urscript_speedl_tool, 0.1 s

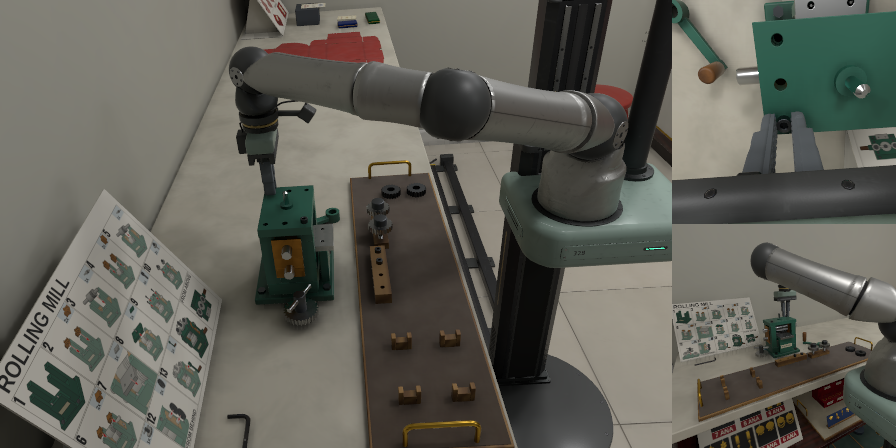R -161 534 932, 0 100 -1, 3 -1 -100, 12. Base. Camera 718, -4 56 83, 100 7 0

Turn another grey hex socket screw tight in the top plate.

speedl(in_tool([0.000, 0.003, -0.003, 0.03, -0.02, 0.02]), a=5)
rq_move(255)
set_base([0.000, 0.000, 0.00])
